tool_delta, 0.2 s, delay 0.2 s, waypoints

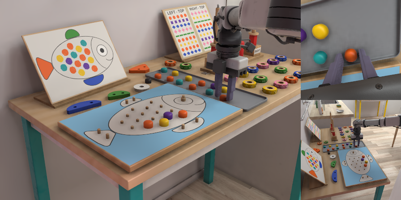R 215 408 986, -1 100 0, 69 1 -73, 31. Base. Camera 1200, 0 40 92, 100 1 0

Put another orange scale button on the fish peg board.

R500500500500500500469
